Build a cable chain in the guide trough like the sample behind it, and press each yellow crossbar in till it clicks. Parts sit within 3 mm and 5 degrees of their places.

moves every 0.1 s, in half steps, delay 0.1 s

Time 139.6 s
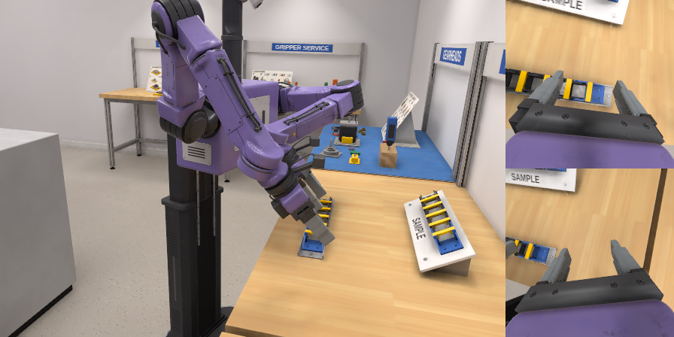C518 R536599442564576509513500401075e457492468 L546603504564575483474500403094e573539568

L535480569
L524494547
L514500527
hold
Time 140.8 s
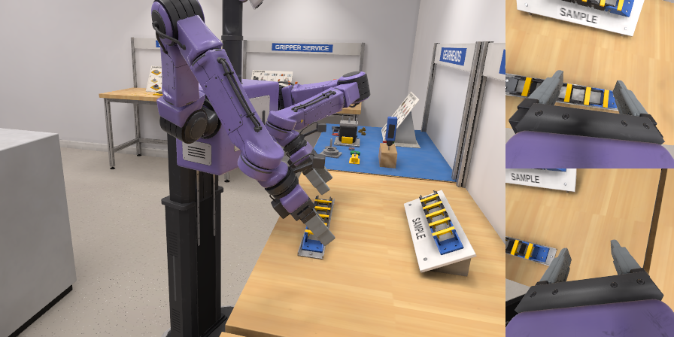C518 R536599442564576509513500401075e457492468 L551599515564575483474500403094e578536576

hold
hold
hold
hold
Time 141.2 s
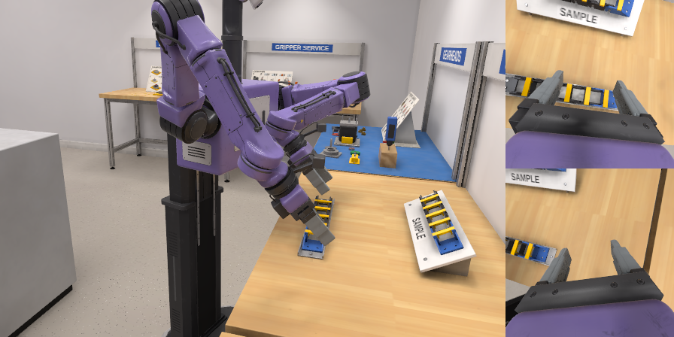C518 R536599442564576509513500401075e457492468 L551599515564575483474500403094e578536576

done
